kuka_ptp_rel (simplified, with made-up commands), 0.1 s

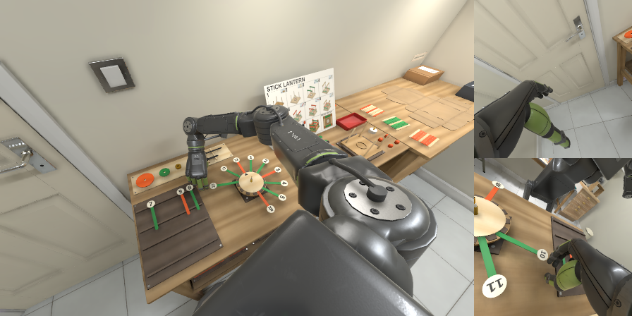R joints 73 33 -96 58 121 -91 -123, 458 -211 26, -5 4 -100, -81 59 6, 18, tips 15 30 124, 23 64 126, 7 64 125, -10 40 66, -22 39 60. L joints -24 73 69 114 86 -100 8, 325 494 344, 0 0 -100, -100 0 0, 96, tips 15 12 123, 21 -106 124, 4 -106 125, -13 -107 122, -28 -104 102. Torso joints 445. Base. Head -41 48. Camera 82 -50 607, 50 -44 -74, -66 -75 0

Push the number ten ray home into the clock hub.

R: PTP_REL {A1 0.15, A2 0.36, A3 -0.05, A4 1.03, A5 -0.25, A6 0.23, A7 0.45}
R: GRIP(18.8)
